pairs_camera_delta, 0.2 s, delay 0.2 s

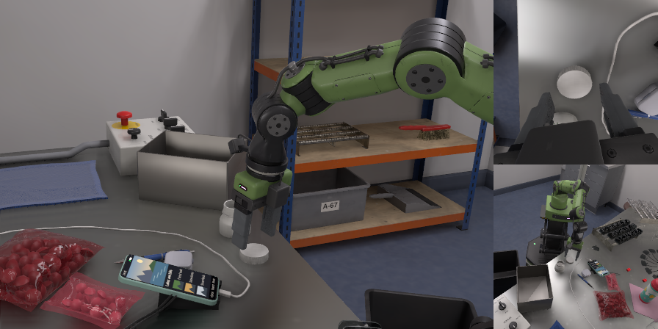R 13 121 1019, -14 88 45, -70 23 -67, 62. Camera 1271, 3 -93 -35

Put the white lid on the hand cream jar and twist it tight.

position x=+1 y=+31 z=+12 rotation rx=-0.1 ry=+0.1 rz=-0.1
